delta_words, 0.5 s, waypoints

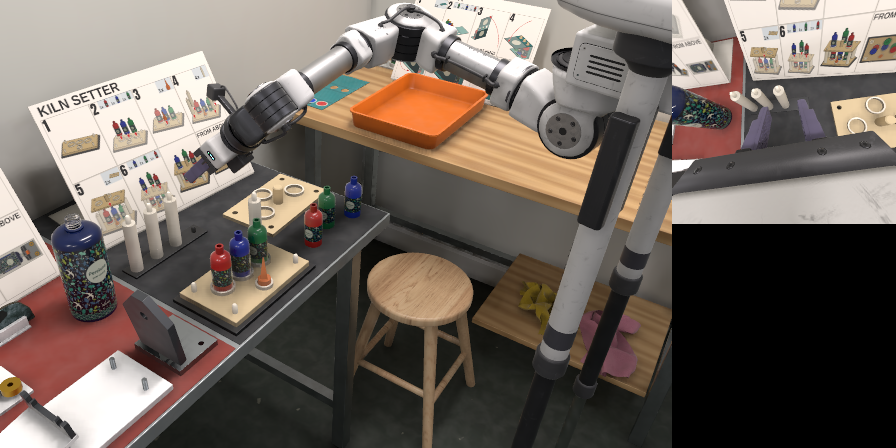R -231 573 999, -62 71 33, 47 0 88, 38. Camera 1564, 1 57 82, 100 -3 0

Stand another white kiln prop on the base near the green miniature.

R left 55 down 68 away 17 ccw 5 tipleft 1
